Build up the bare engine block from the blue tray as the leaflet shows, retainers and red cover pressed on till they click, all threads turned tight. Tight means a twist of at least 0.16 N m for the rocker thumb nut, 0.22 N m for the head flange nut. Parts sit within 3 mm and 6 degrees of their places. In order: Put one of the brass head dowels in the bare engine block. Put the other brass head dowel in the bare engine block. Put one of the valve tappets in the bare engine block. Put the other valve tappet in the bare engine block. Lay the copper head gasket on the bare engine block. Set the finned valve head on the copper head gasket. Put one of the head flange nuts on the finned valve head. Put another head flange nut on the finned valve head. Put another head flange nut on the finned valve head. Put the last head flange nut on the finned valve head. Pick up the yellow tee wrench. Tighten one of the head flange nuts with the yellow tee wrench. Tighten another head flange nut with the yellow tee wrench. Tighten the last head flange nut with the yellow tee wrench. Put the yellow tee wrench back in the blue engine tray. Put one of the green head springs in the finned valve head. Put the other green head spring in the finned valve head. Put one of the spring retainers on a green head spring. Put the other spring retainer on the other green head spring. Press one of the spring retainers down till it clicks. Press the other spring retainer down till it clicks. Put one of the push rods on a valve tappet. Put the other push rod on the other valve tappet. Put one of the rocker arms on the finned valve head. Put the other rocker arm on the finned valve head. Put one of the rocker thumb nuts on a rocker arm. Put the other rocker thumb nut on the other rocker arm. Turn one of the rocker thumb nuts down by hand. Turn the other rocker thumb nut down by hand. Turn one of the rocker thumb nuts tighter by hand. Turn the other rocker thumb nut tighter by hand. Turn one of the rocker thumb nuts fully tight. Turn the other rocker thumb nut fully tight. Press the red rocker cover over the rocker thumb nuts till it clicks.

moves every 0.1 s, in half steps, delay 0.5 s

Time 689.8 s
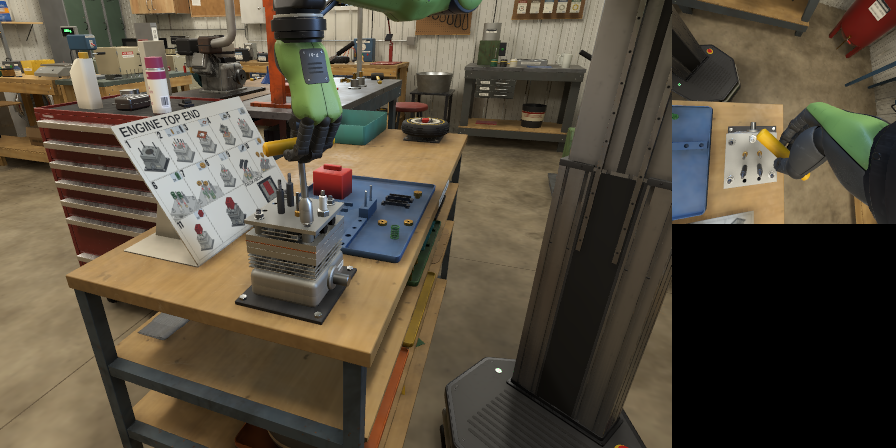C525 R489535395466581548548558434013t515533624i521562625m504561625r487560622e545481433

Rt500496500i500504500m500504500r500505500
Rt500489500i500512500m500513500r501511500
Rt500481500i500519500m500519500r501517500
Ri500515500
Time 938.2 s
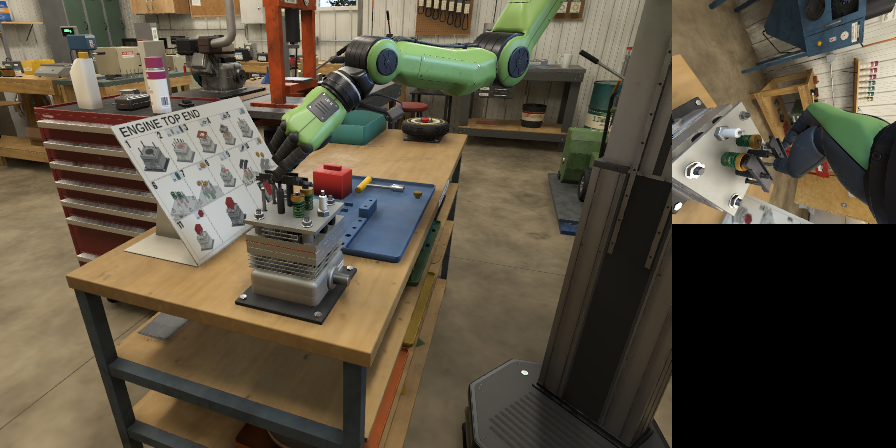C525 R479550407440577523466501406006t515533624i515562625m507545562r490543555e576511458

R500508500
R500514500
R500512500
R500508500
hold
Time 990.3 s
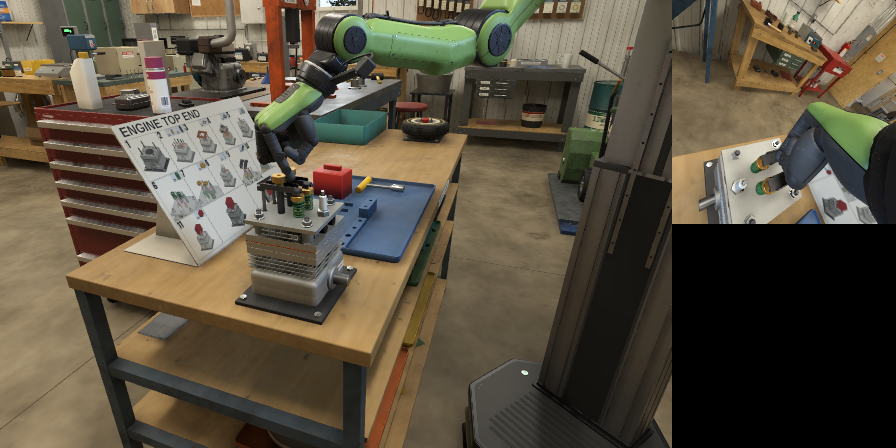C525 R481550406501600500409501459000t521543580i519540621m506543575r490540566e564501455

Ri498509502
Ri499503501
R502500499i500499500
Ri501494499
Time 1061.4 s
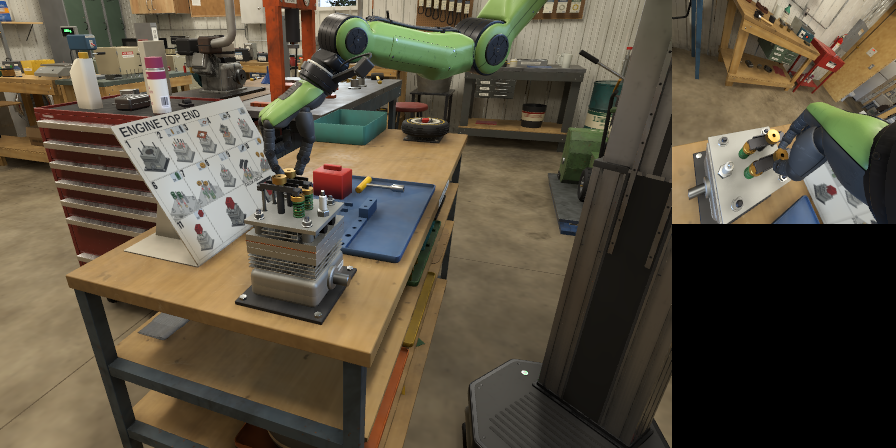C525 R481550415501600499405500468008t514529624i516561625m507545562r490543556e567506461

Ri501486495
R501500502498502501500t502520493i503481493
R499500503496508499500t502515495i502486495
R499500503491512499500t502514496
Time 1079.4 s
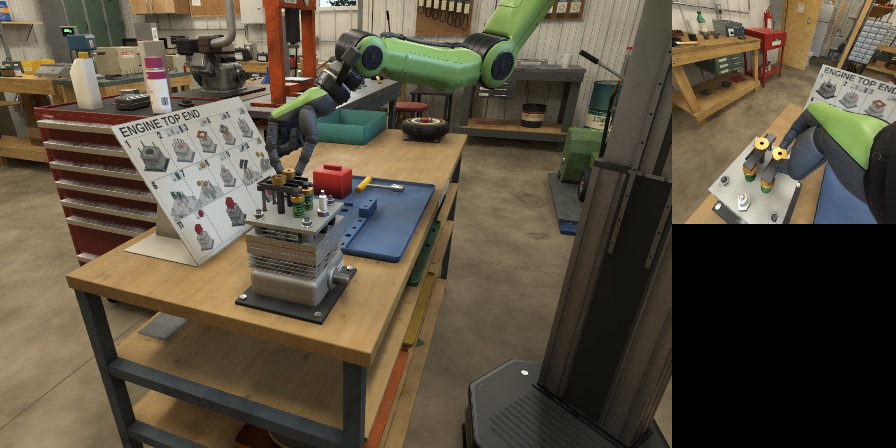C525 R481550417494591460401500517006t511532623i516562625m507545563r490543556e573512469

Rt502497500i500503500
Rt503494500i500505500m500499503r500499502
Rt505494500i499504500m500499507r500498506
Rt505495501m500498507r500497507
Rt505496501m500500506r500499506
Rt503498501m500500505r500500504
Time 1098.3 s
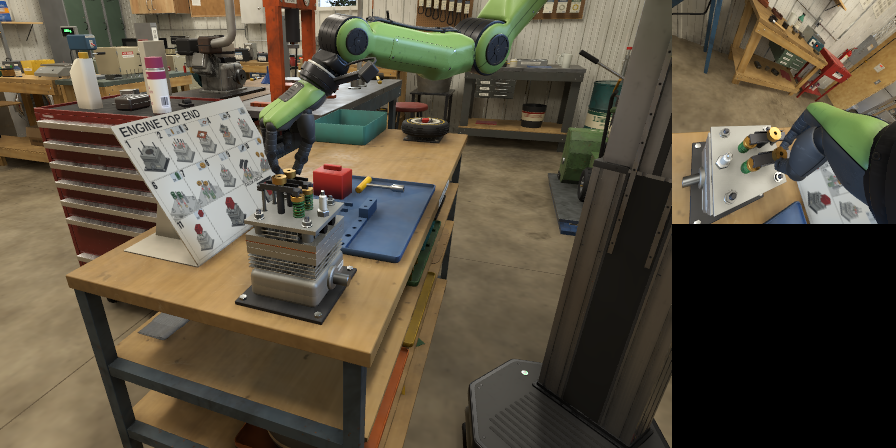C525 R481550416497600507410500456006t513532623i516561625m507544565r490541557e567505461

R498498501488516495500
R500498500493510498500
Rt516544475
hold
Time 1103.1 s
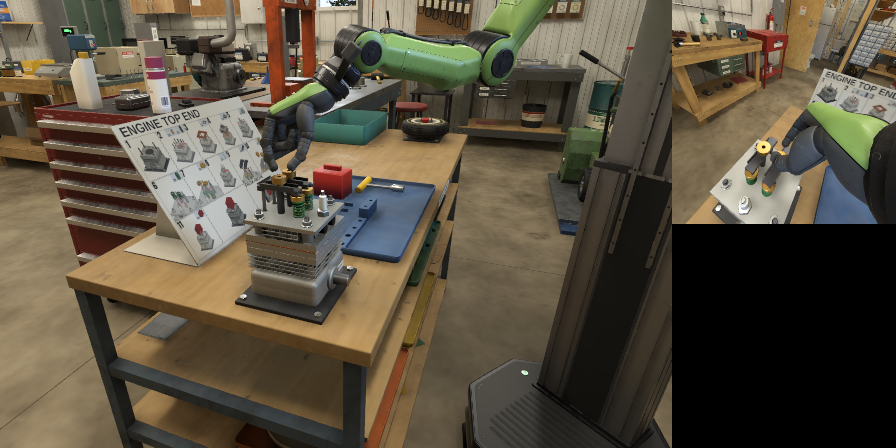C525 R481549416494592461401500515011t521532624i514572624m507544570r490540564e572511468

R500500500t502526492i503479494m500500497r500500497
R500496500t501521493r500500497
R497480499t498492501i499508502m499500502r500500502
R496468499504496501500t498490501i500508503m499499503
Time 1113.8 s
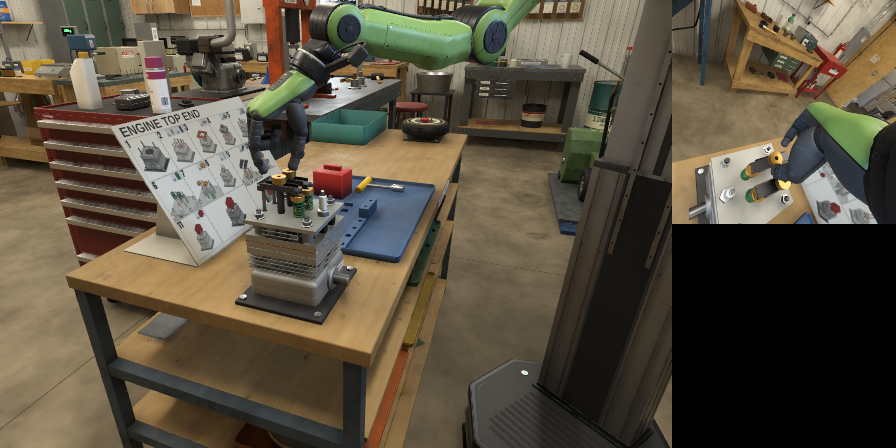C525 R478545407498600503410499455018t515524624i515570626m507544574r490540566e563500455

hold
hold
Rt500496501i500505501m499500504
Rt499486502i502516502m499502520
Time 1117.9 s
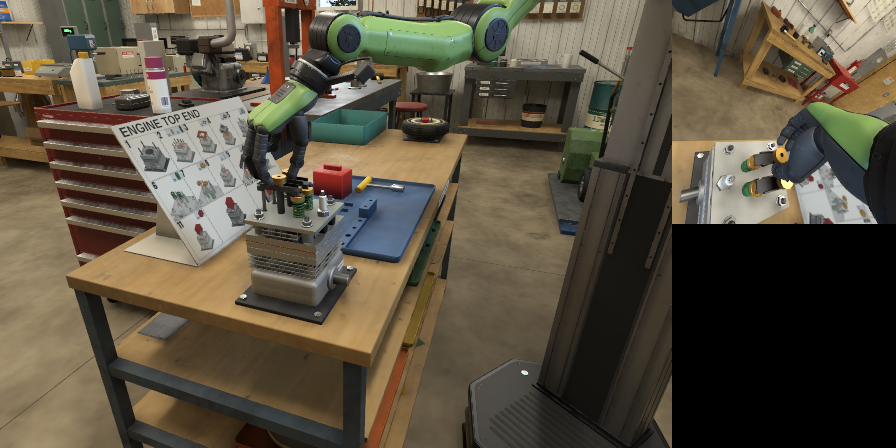C525 R478550407495599509415500447028t515525624i523568625m506568625r490540566e563500455

Ri500495500m500494500
Rt500504500i500495500m500494500
Rt500499500i500495500m500494500
Rt500499500i500499500m500498499
Rt502519494i499492497m500491495r500500498
Rt504537484i497483493m499483491r500500497
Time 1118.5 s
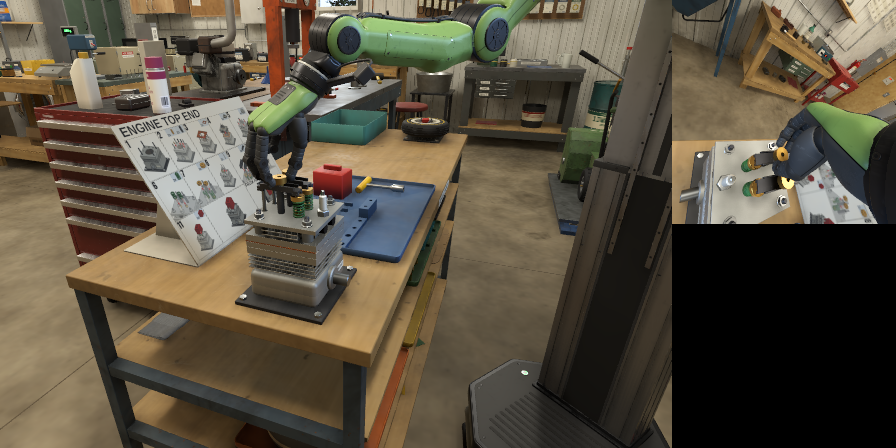C525 R478550407495599509415500447019t515529624i523563625m506563626r490540566e563500455

Rt506547473i496477489m498477487r500500497
Rr500500497
Rt505540480i496479491m498479489r500500497
Rt504537481i494482492m498480489r500500497
Rt504535483i493486494m497480490r500500497
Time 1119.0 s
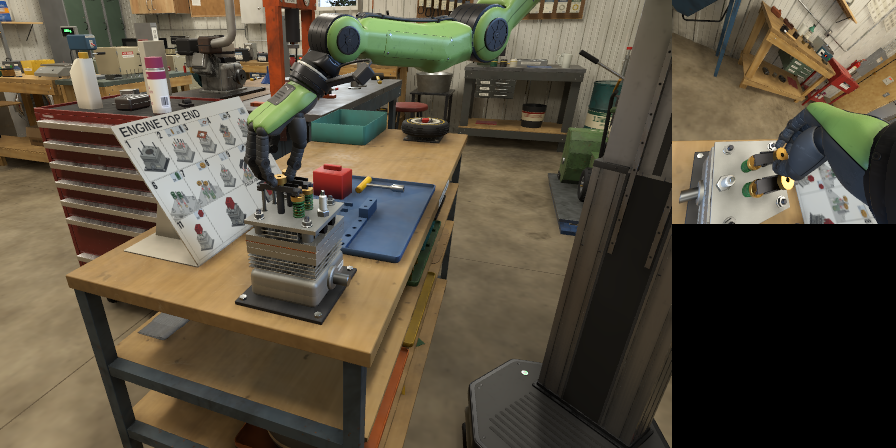C525 R478550407495599509415500447015t516530624i524560625m506560625r490540565e563500455

Rt505540479i493484493m498479488r500501497
Rt507543475i495480490m504478487r500501497
Rt508545473i496478489m502476486
Rt506543476i495480490m499477487r500501498
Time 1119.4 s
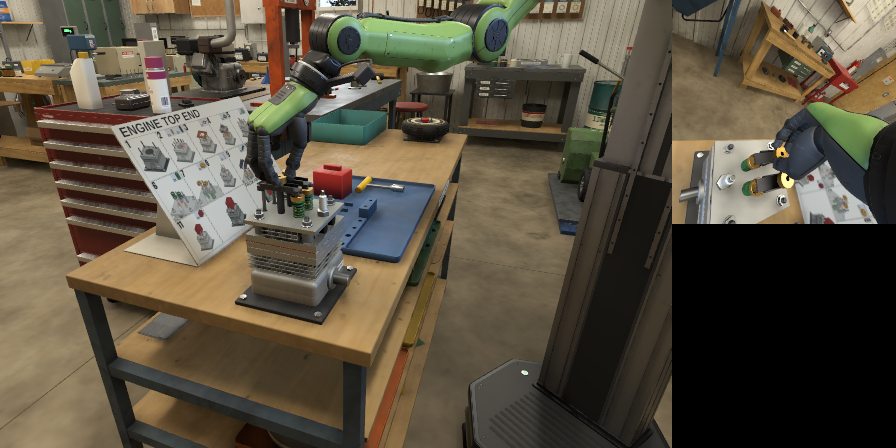C525 R478550408494599509415500447012t516532624i528557624m508560625r490540561e563500455

R498498501497504499500t507545473i495478489m500476486
R498500501494512496500t506543476i498477490m499478488r500501499
R499500503490518495500t504537482i497481492m499482490r500501499
R499498503487520494500t505540479i494481492m500480489
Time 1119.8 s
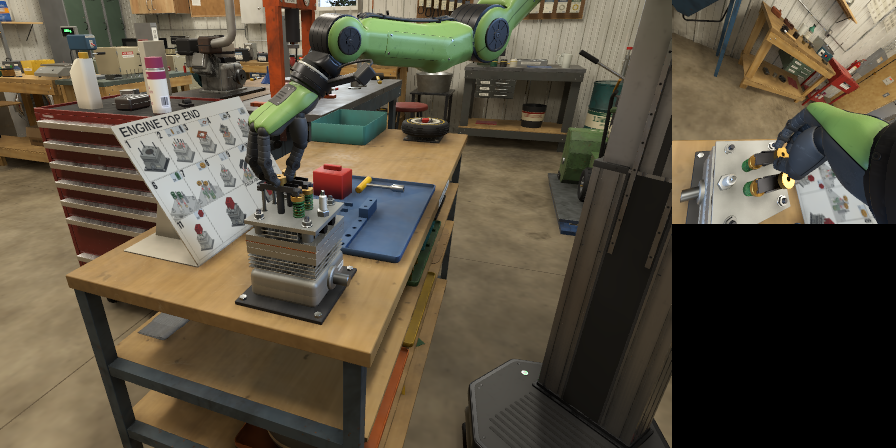C525 R479550407495599509416500446012t515533624i524559625m505560625r490541557e563500455

R497500503487520494500t507543475i494480490m502477486
R495498504488520495500t509544474i495477489m504477487
R497498503491514497500
Ri496475488m501478487
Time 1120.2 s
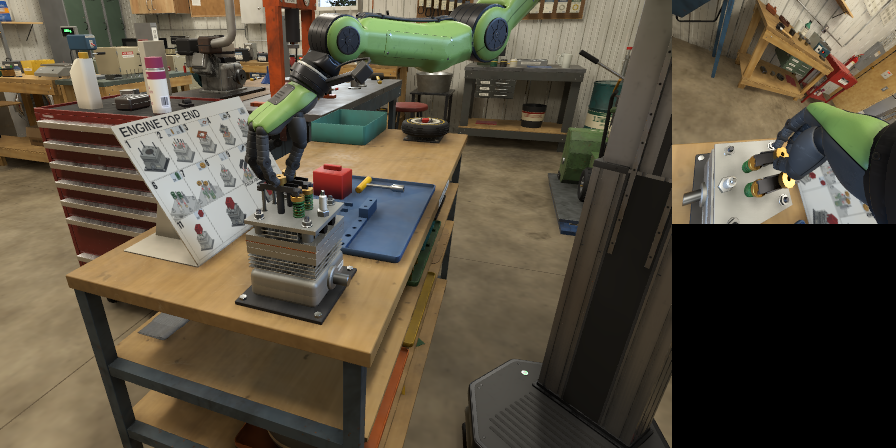C525 R478550407497600506413500451011t515532624i527557624m505560625r490542556e563500455

hold
hold
R499500498
hold
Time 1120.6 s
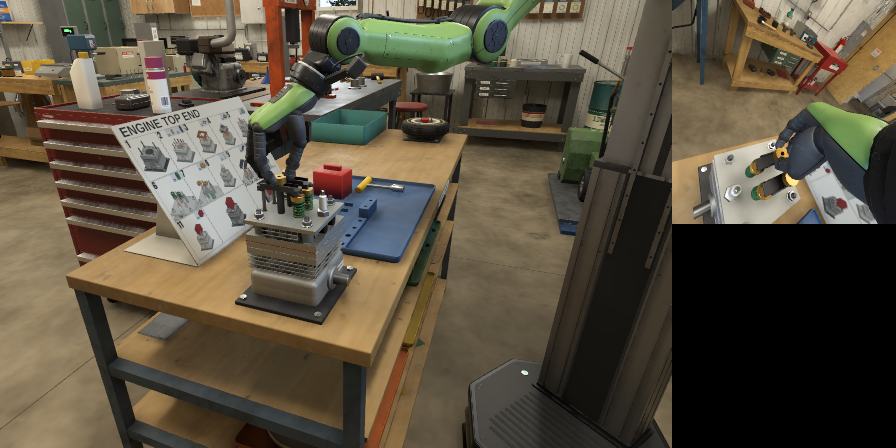C525 R478550408501600497407500464011t514533624i524560625m505559625r490543555e563500456

hold
R500500500497506499500
R500500500493510498500
R498500501491514497500
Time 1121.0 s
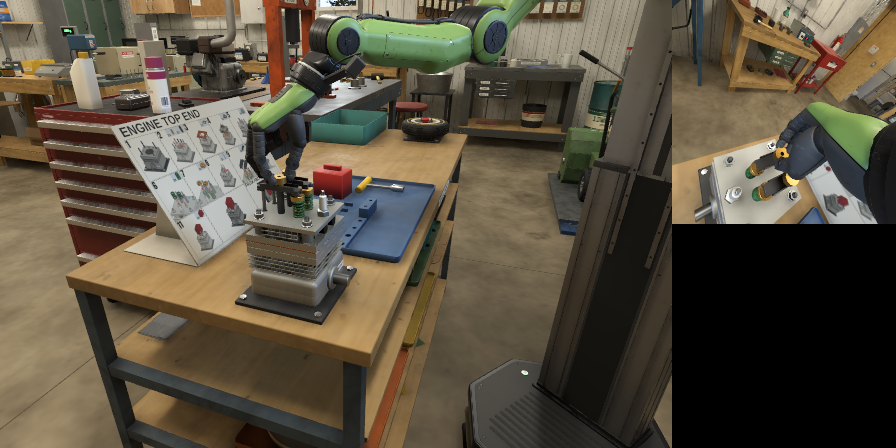C525 R478550408501600496406500465012t513533624i523560625m505559625r490543555e563501456

R498500501491516497500
R498500501491514497500
R498500501493512498500t511545473i497474487m500478488
hold
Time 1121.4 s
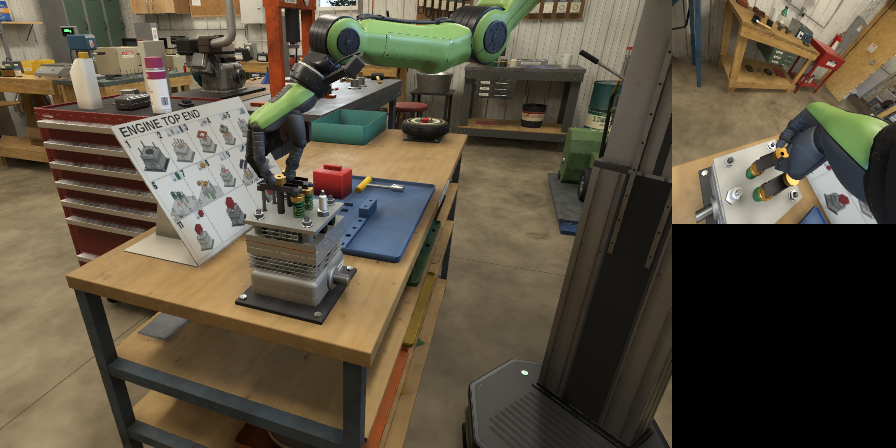C525 R478550407502600494405500468012t513533624i523560625m505559625r490543555e564501456

hold
hold
R500500500496506499500
R500500500493512498500t513545473
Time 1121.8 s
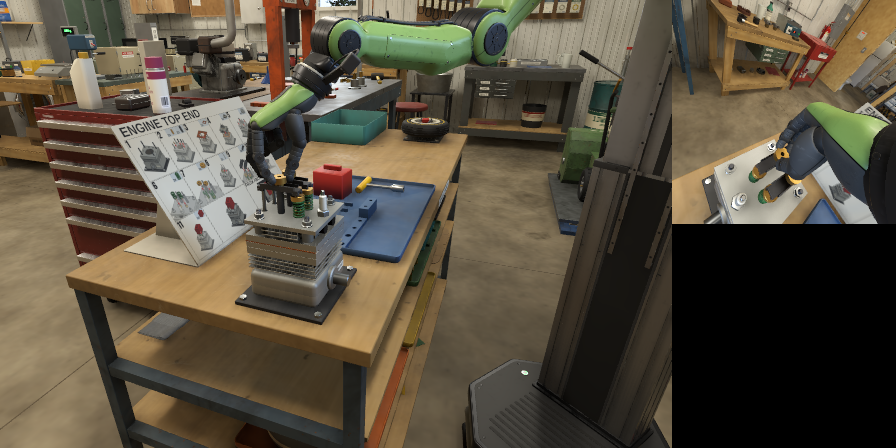C525 R478550407503599487403500478012t511533623i523560625m505559625r490543555e564502457

R500500500491514497500
R501500502489514497500
R500500500489514499500
R501500497491512499500
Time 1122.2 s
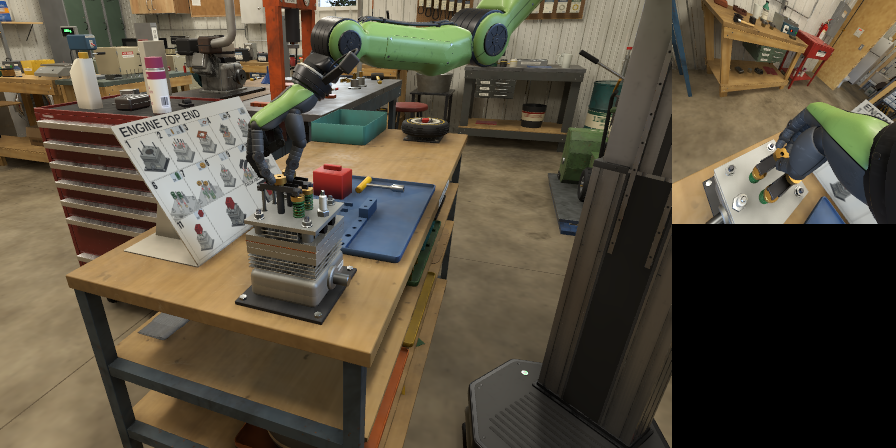C525 R478550408503599486402500480012t511533623i523560625m505559625r490543555e564502457

R501500497494508500500
hold
hold
R501498496t515545472i497473486
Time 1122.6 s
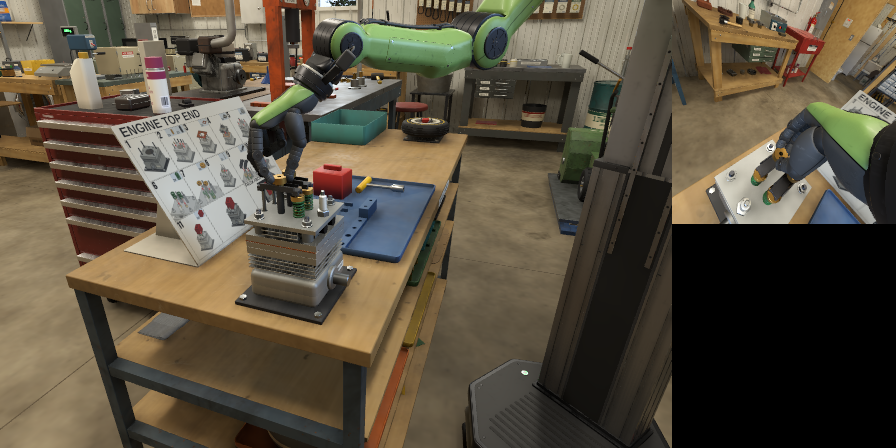C525 R478550408503598479401500488012t512533623i523561625m506559625r490543555e565503458

R501494496
hold
R501494496500500500500
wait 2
R501490496
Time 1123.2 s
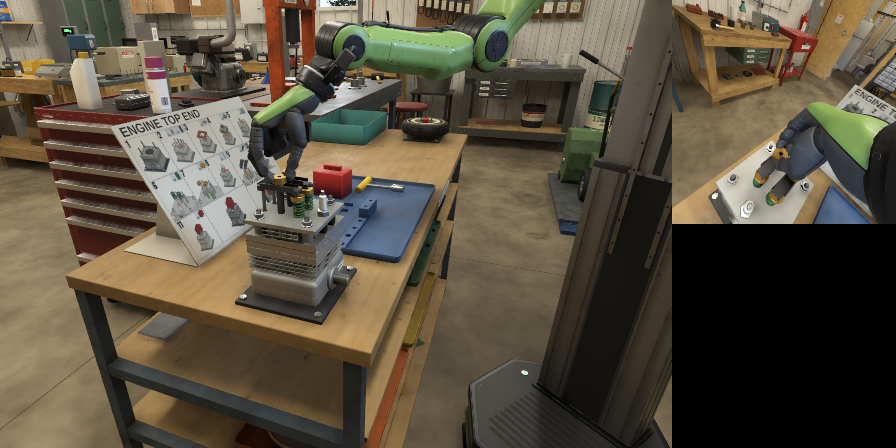C525 R478550408502597476400500493012t511533623i523561625m506559625r490543555e566504459

R501488496
hold
R501488496
Rt516545472i497472486
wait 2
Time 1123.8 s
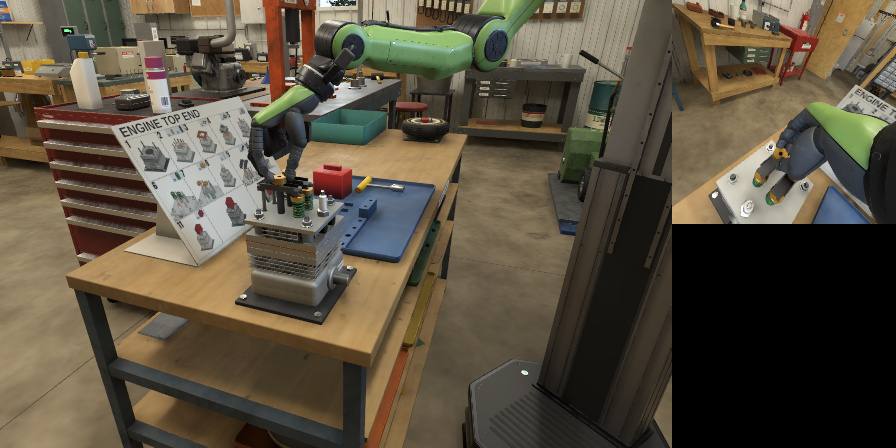C525 R478550408502597476400501492012t512533623i522561625m506559625r490543555e566504459

R501482496
R501478496
hold
R501478496
hold
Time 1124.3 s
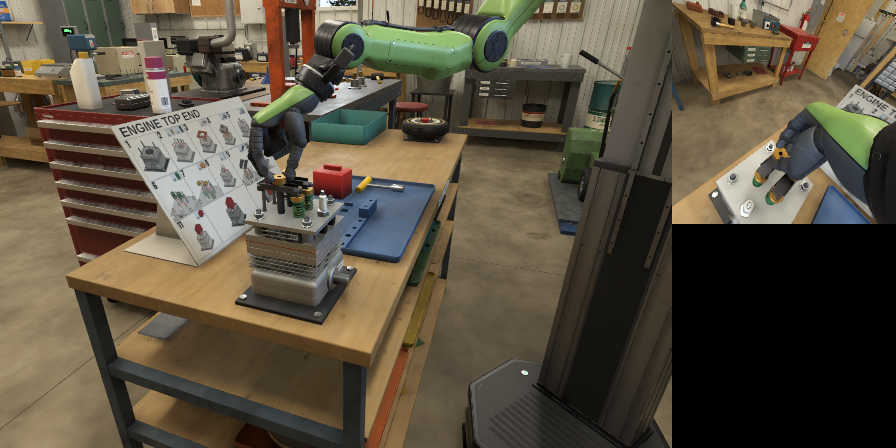C525 R478550408503597476400501492012t513533623i523561625m506559625r490543555e566504459

hold
R501474496
R501470496
R501468496t509544474i497474488m498477486
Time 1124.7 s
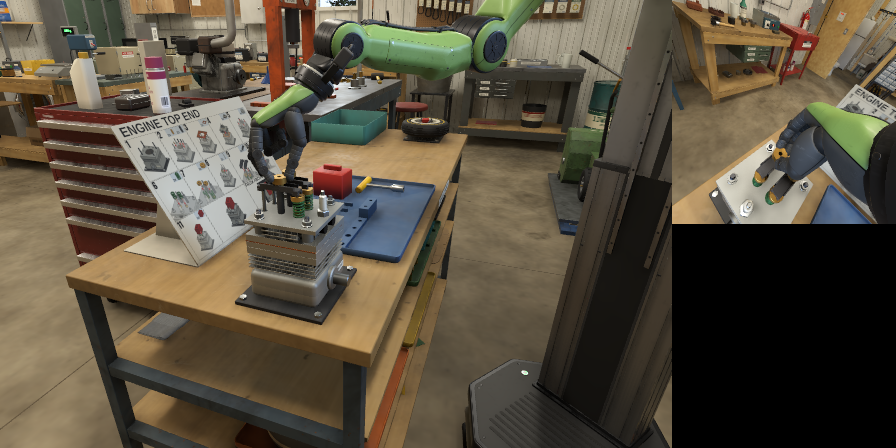C525 R478550408503597477400501492012t513533624i523561626m506559625r490543555e566504459

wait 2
R501482496
R501492496
R501494496
hold
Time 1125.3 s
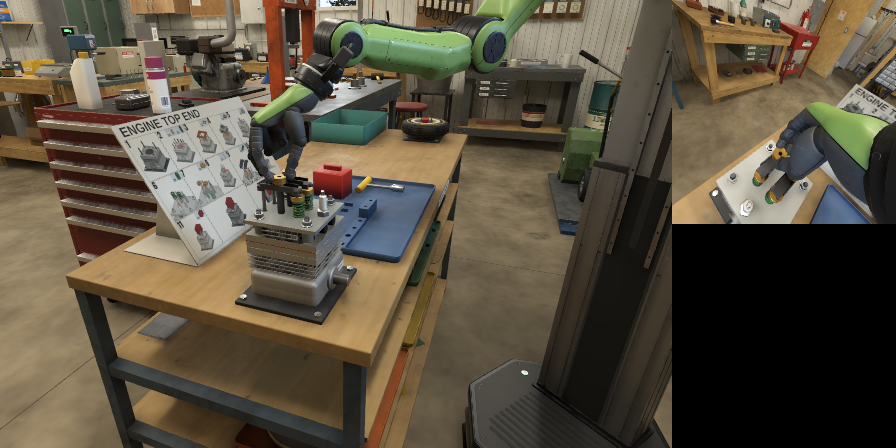C525 R478550408504597477400502492012t511534623i522562626m506559626r490543555e566504459

hold
R501494496503494501500
R500494494507490502500
R500494494509486501500
R500494494511486503500
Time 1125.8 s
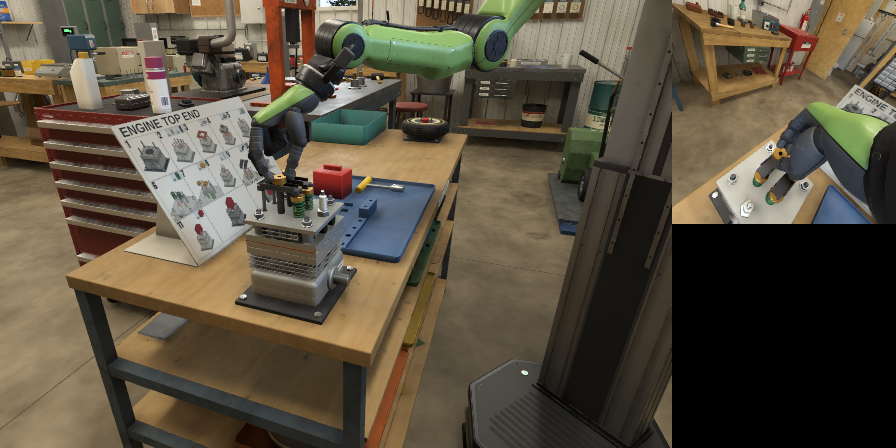C525 R478550408502597476400501493012t510534623i522562626m506559625r490543555e566504459

R500494494509486501500
R500494494509488501500
Rt509544474m498478487
hold
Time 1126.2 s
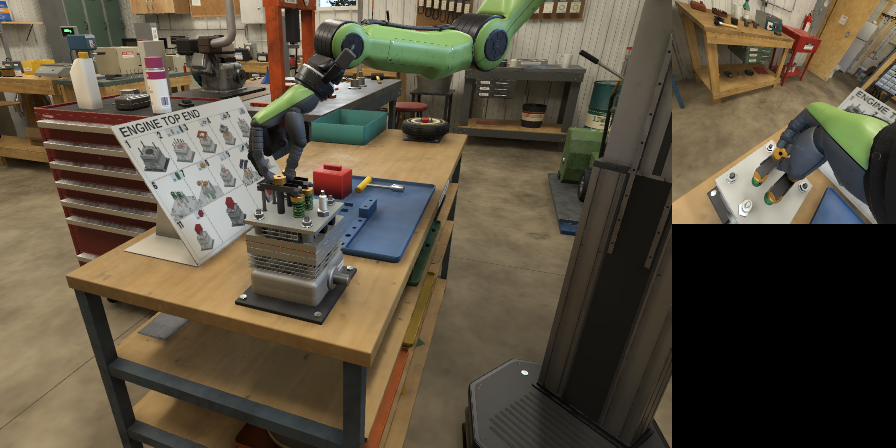C525 R478550408503598479401500489012t511533623i522562626m506559625r490543555e565504459

hold
R501494496496504501500
R501494496492510501500
R501494496489512499500
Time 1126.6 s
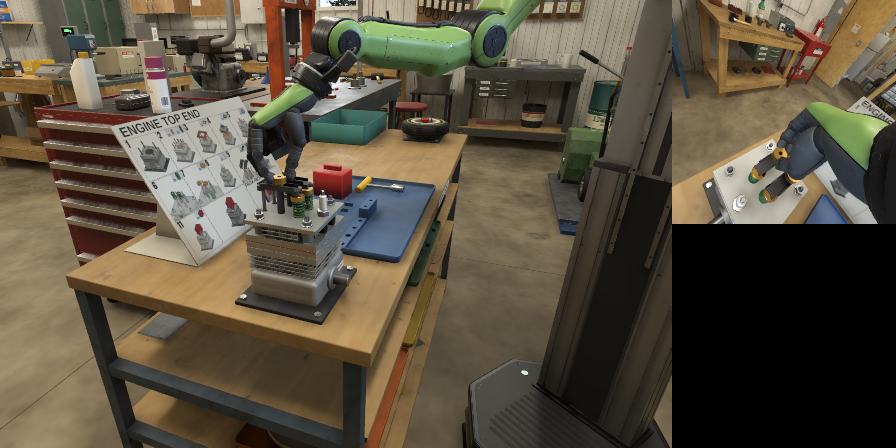C525 R478550408503599487402501479012t512533623i521562626m506558625r490543555e564502457

R501494497489514499500
R501494497489512499500
R501494496491510499500
R501494496496506499500
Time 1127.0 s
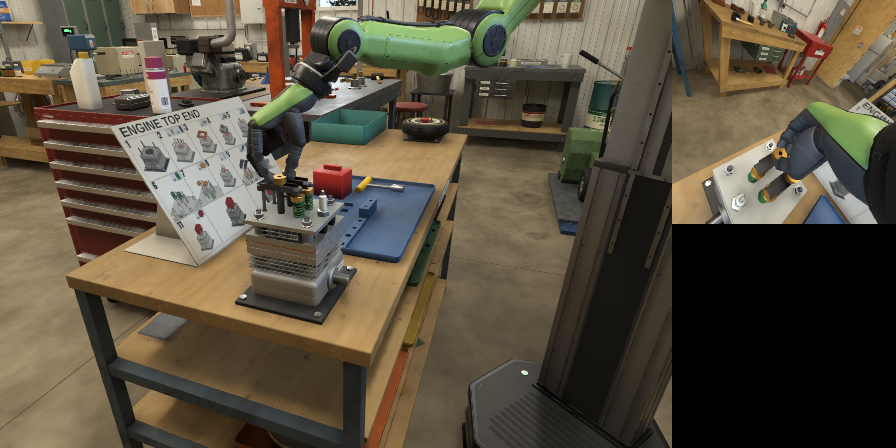C525 R478550408503599486402500480012t512533623i521562626m507558625r490543555e564502458

hold
hold
R501496496t505525490i500486495m499488494
R501500496t501500500i500500501m500499500
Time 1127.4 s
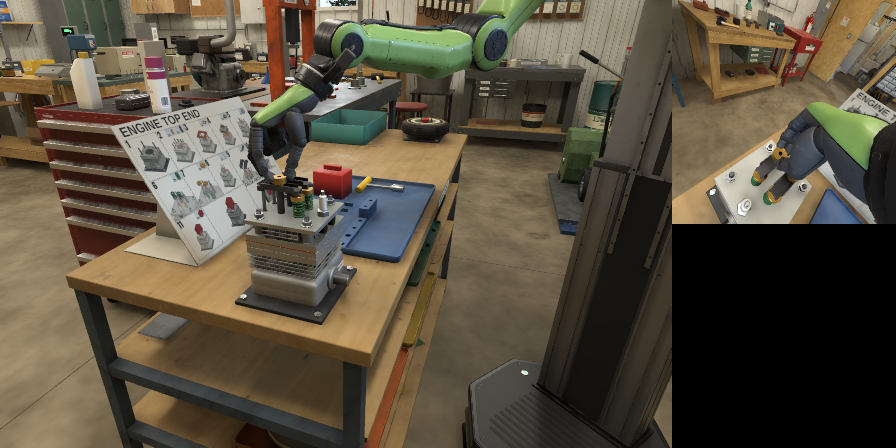C525 R478550408502597478400500491012t510533623i521562626m507559625r490543555e566504459

Rt500499500i499502500m500501500
Rt500498500i499503500m500503500
Rt500498499i499504499m500503499
Rt502493500i500507500m500508500r500499503
R502500499t504494501i501504500m500508500r500498506
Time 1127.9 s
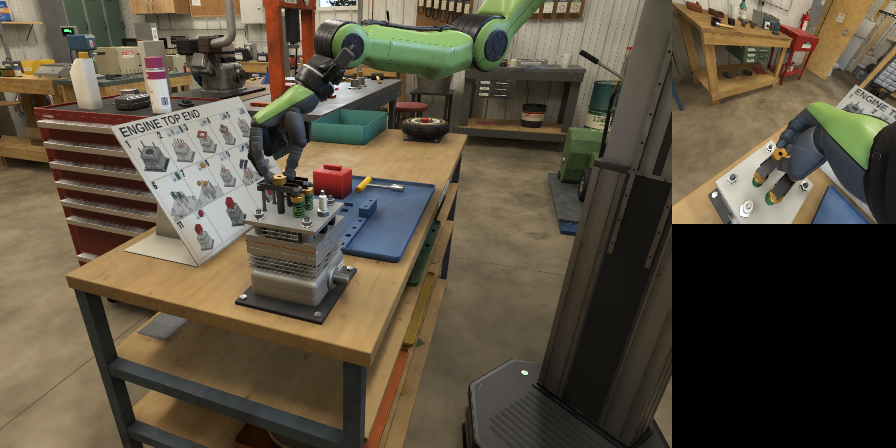C525 R478550408502597476400500492012t510533623i523562626m507559625r490543555e566504459

Rt504496501i502501500r500497506
Rt503500501m500501500r500499506
Rr500500505
hold
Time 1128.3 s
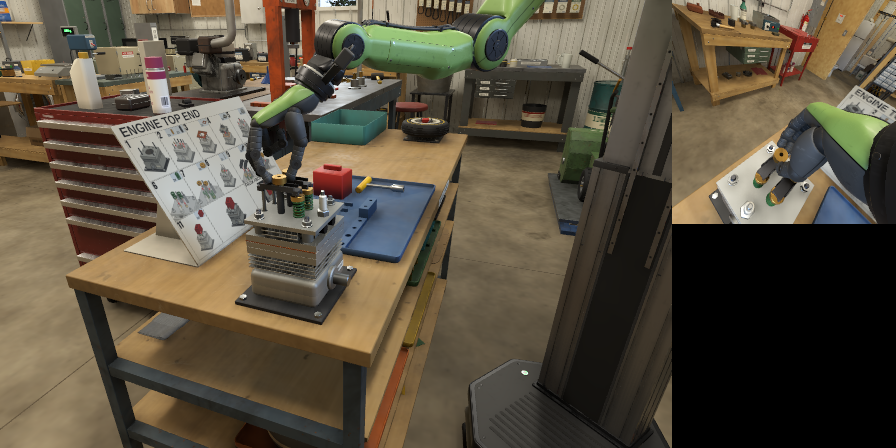C525 R478550408502597476400500492023t510528623i521567626m507564625r490543556e566504459

R499500498506494500500t501501500m500499500r500500502
R499500498513484502500
R501498496518476503500
R501498496520472504500
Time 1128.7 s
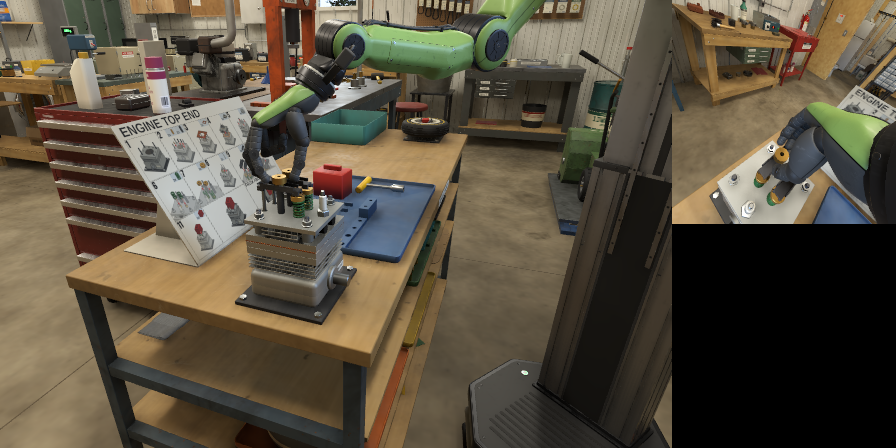C525 R478550408502597476400500492030t514524624i523568626m507569625r490540563e566504459

R501498496521468506500
R501500496521468508500
R503500495521468508500
R503500495519470508500
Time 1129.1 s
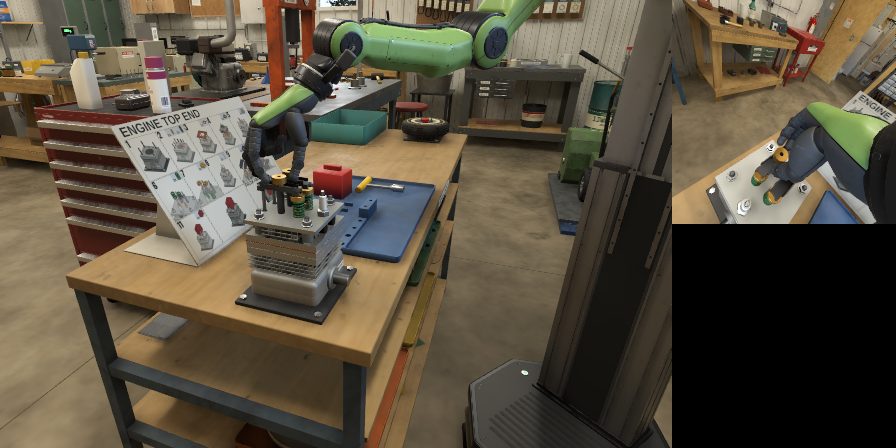C525 R478550408503599484402500482028t515525625i523568626m507568625r490540566e564502458

R503500495515474508500
R501498497513480506500
hold
hold
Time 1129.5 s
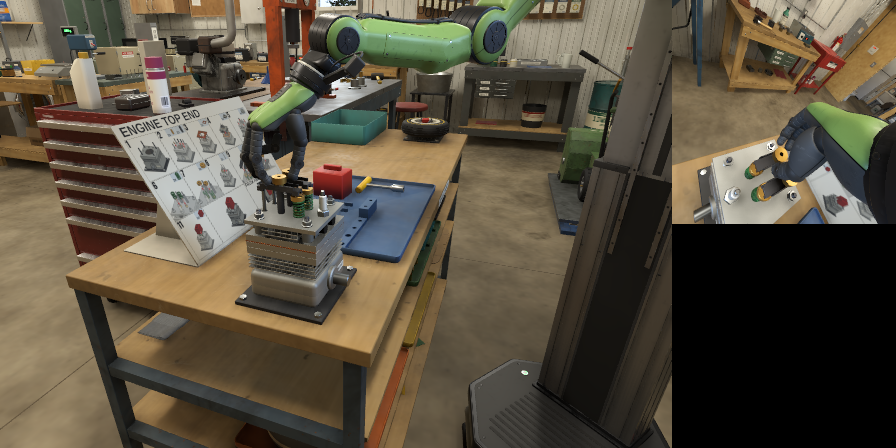C525 R478550408500600498407500462028t515525624i523568626m507568625r490540566e563501456

R499500498500500500500
hold
hold
hold
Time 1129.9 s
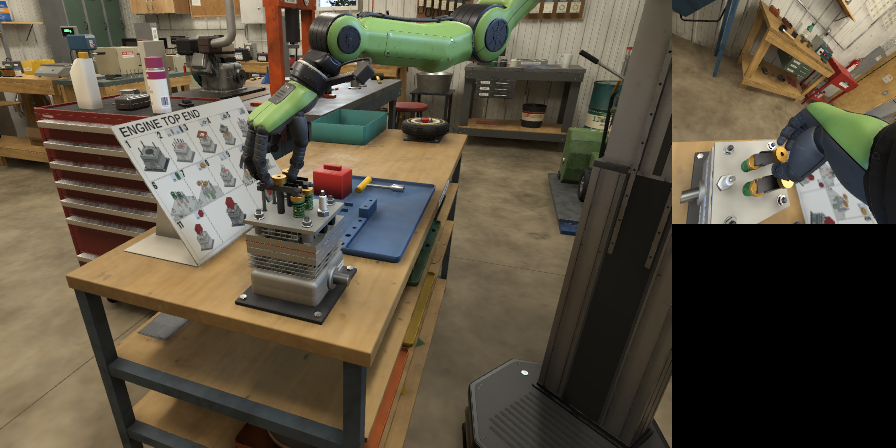C525 R478550407495599509415500447028t515525624i523568626m507568625r490540566e563500455

Rt500505500i500494500m500495500
hold
Rt500505500i500493500m500494500
Rt500500499i500493500m500494500
Ri500495500m500494500
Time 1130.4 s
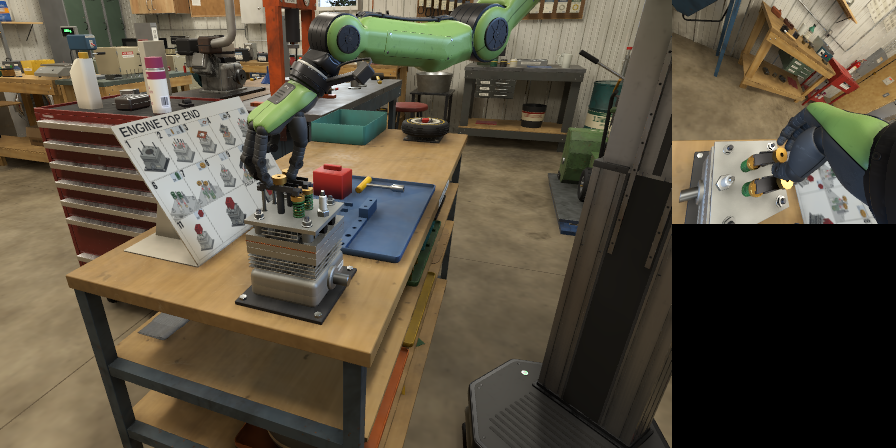C525 R478550407495599509416500446028t515525624i523568626m507568625r490540566e563500455

Rt501510498i499494498m500496498
Rt503530490i498486494m499489494r500500498
Rt506545477i496478489m498481488r500500497
R503500501t507548472i495475487m498478487r500500497
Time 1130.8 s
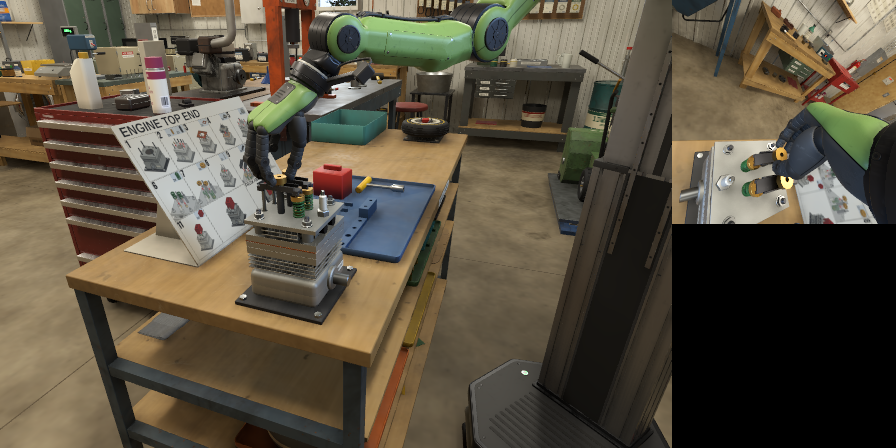C525 R478550407495599509415500447018t515529625i523562626m507563626r490540566e563500455

Rt506546473r500500497
R503500497r500500497
Ri493476488r500500497
Ri493477489m497477486r500500497
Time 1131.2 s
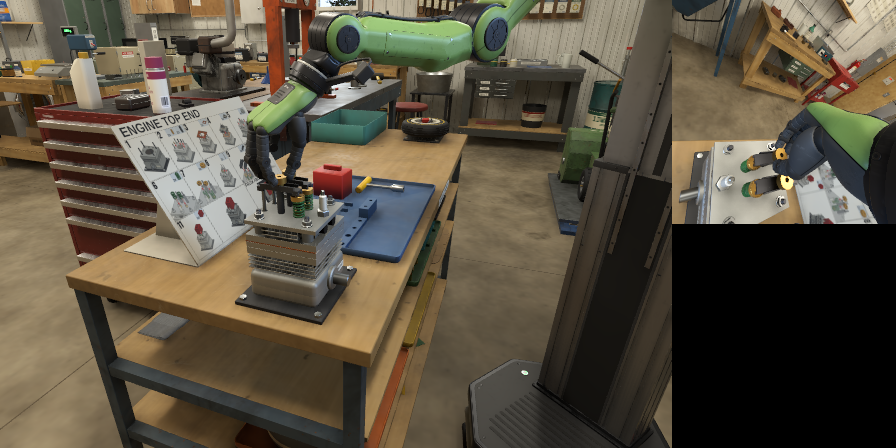C525 R478550407495599509415500447014t516531624i524560626m508560625r490540564e563500455

hold
R499500498497504499500m498476486r500501498
R498500501494512496500
R497500503490518495500
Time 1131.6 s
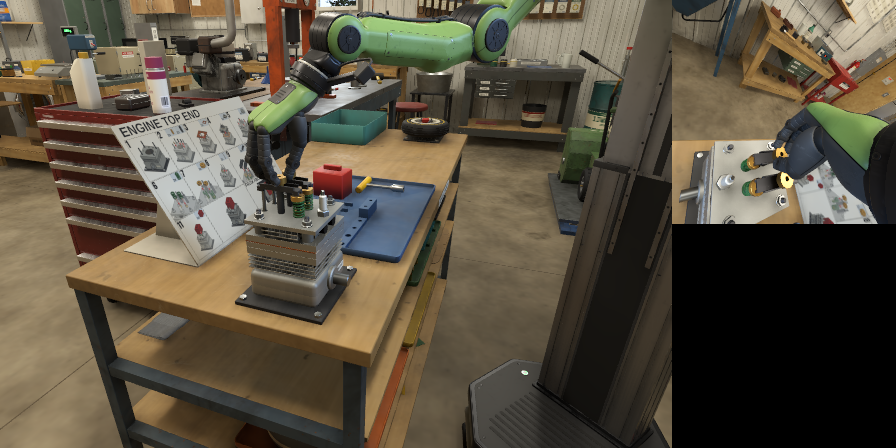C525 R478550407494599509415500447012t516533624i527558625m507561625r490540561e563500455

R496500506487520494500t509544474r500501499
R496500506487520494500
R496500506489520493500
R496500506492514494500r500501499
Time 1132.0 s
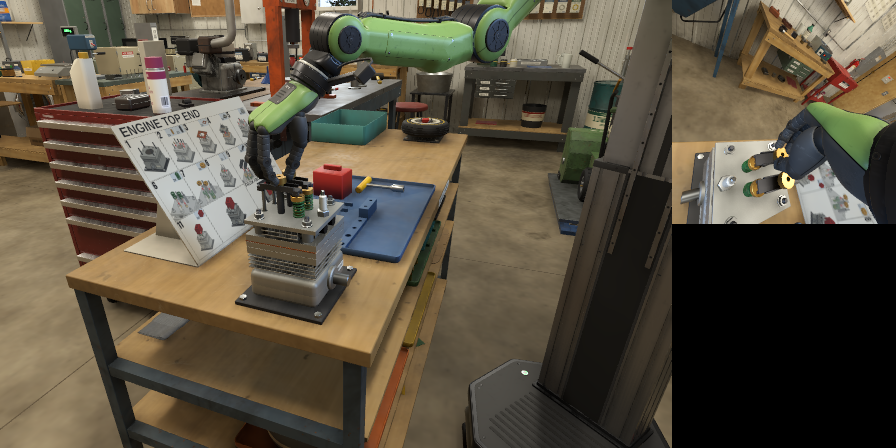C525 R479550407496600507414500450012t513533624i524559625m504561625r490541557e563500455

R496500506497508497500
Rt513545474
R497500505500502500500
hold
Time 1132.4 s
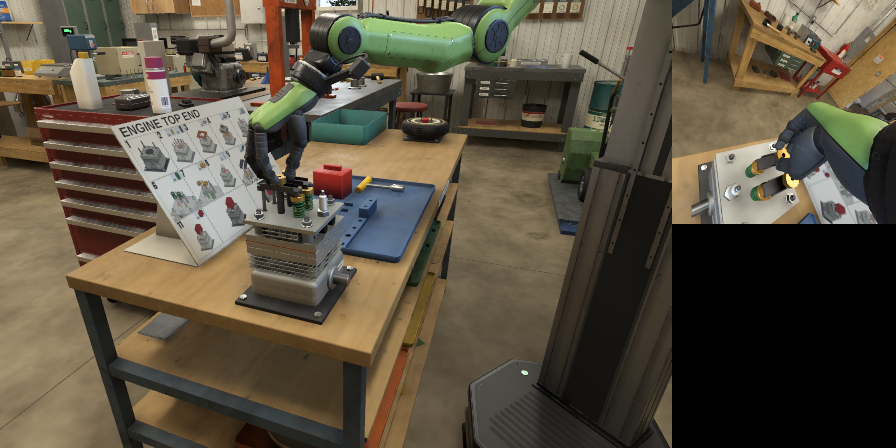C525 R479550407501600498407500462012t511533623i523558625m504561625r490542557e563500455

hold
R497500505497506499500
R496500506493512498500
R496500508491516497500
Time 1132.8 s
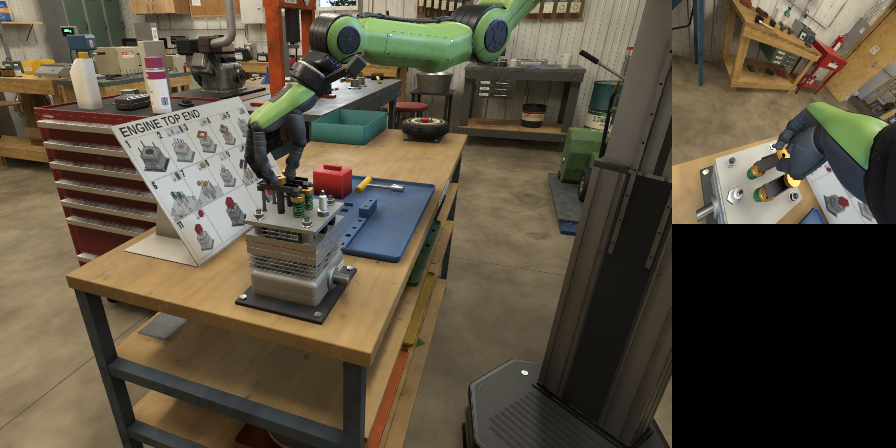C525 R479550407501600497406500465012t511533624i523558625m504561625r490543556e563500456

R496500508491516497500t514545473i496477488
R498500507492514496500
R498500507492512496500
R497500505
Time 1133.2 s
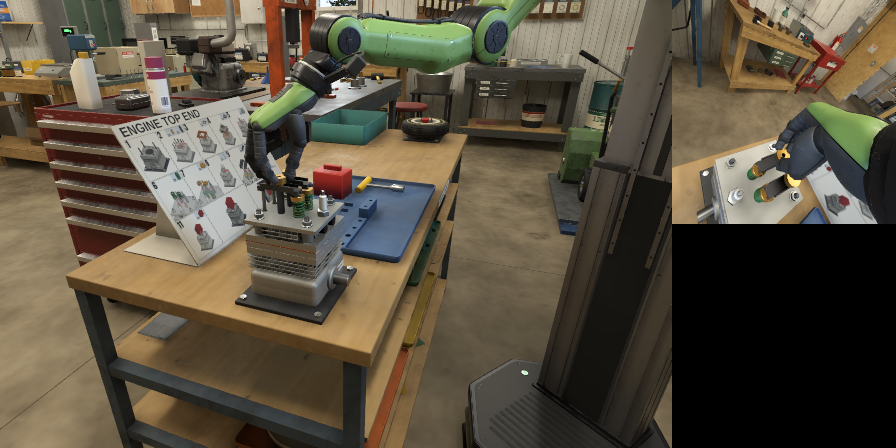C525 R479550407501600495406500467012t511533624i523558625m504561625r490543556e564501456

hold
Rt515544473i494475487
hold
R496498501498502501500
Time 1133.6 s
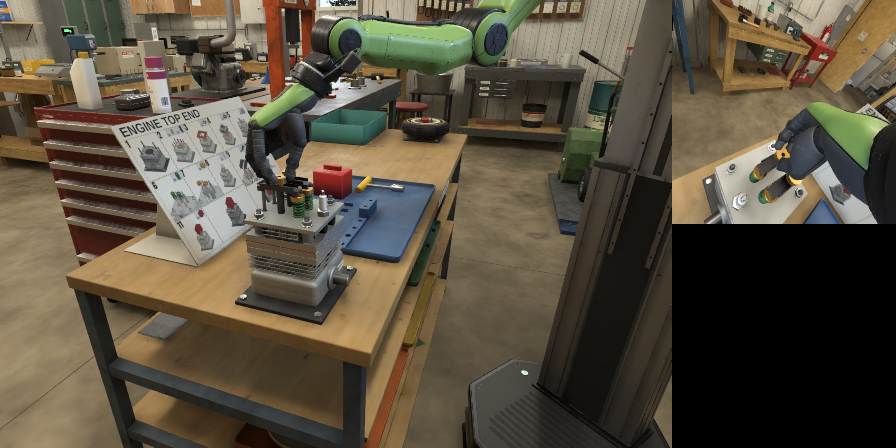C525 R478550407503599488403500476012t511533623i524558625m505561625r490543556e564502457

R497498503496506499500
R497498503491512499500
R497498503489514499500i494473486
R497500503489514499500
R497500503489514499500
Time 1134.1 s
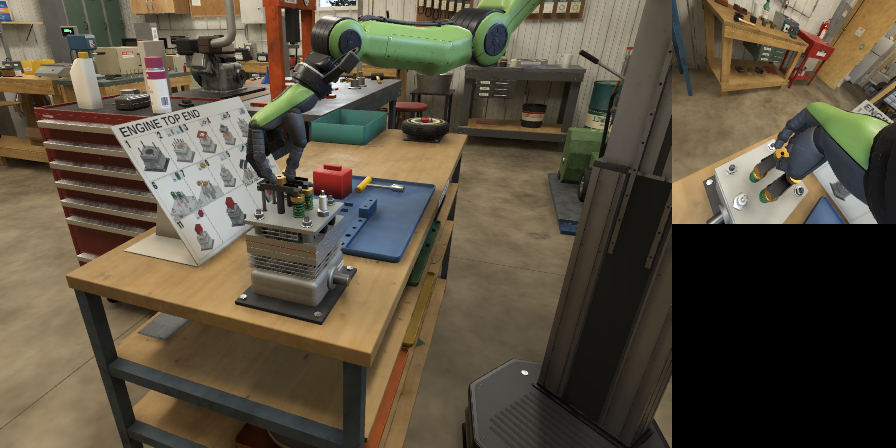C525 R478550408503599487402500478011t512533623i525559625m504560624r490543556e564502457

R497500503491512499500
R497500503493508498500
Rt517544473
hold
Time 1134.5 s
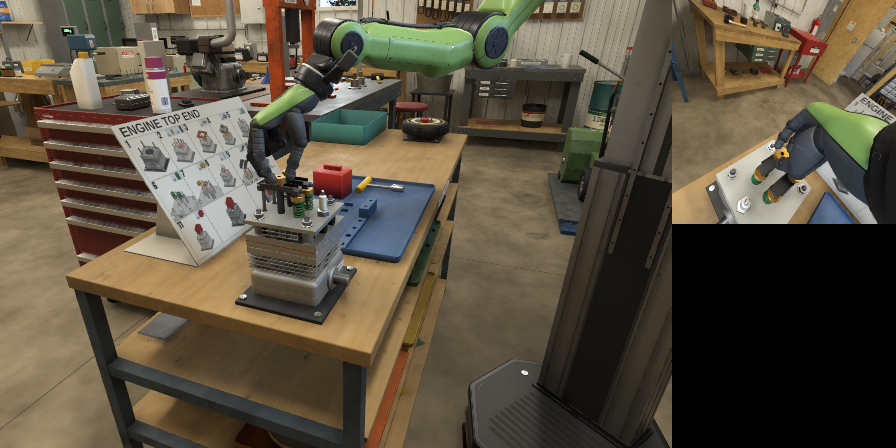C525 R478550408503598480401500486011t511533623i524559625m504560624r490543556e565503458

hold
Rt510525490i497485494m501488494
Rt499500500i500499500m500499500
Rt500499500i500501500m500501500
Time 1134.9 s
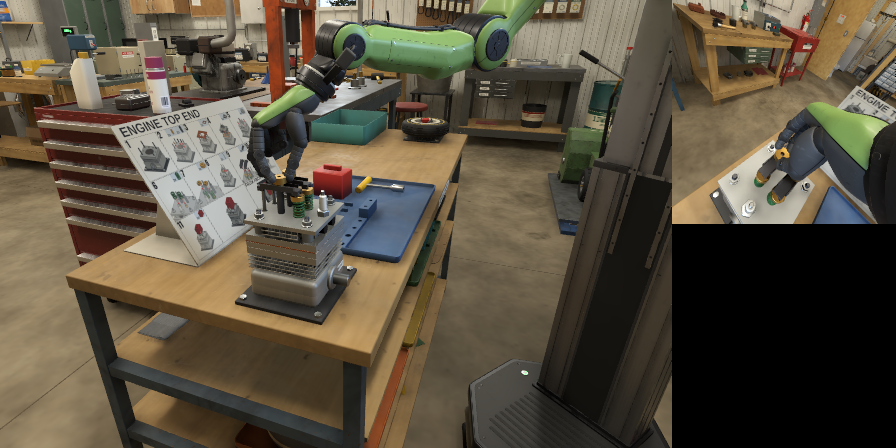C525 R478550408502597476400500492011t511534623i524559625m504560624r490543556e566504459

Rt500498500i499503500m499503500
R501500502t501498500i499504500m500504500
R500500500500500500500t502494500i500507500m500508501r500499502
R500500500t504494500i500506499m501505500r500498506
Rt504497500m502502500r500497507
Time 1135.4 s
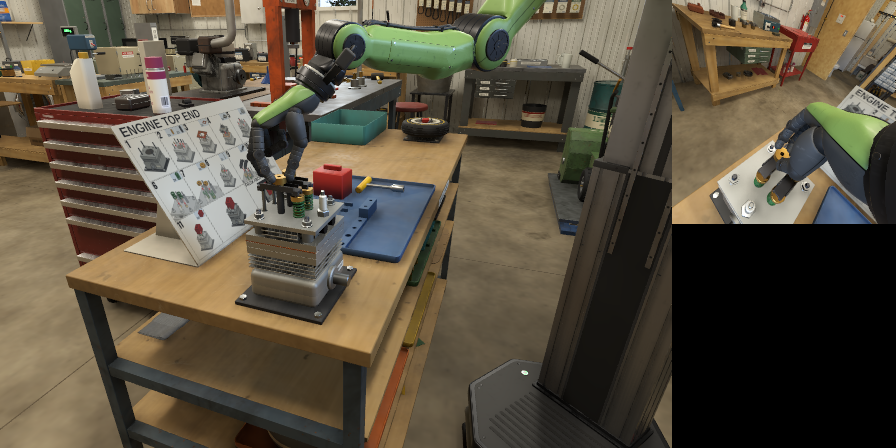C525 R478550408502597476400500492014t510531624i525560626m504561625r490543556e566504459

Rt503500501i500501500m502500500r500498506
Rr500500504
hold
Rr500500502
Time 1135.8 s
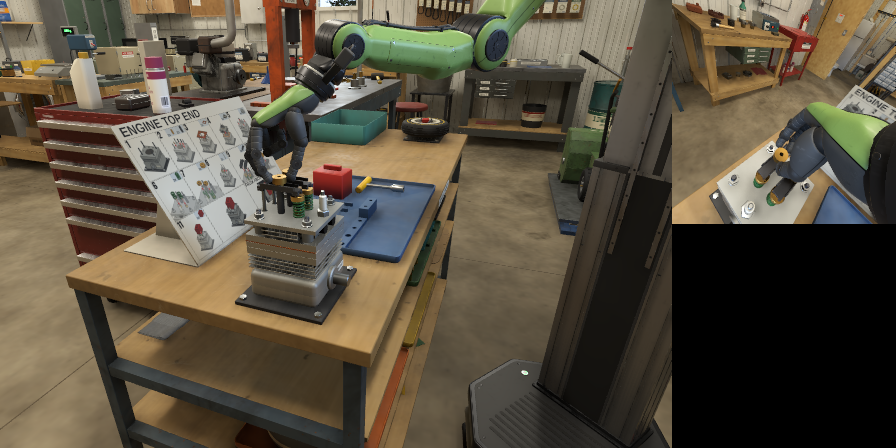C525 R478550408502597476400500492022t510528624i524565626m504565625r490543556e566504459

hold
hold
R500492500
R501476502502498499500
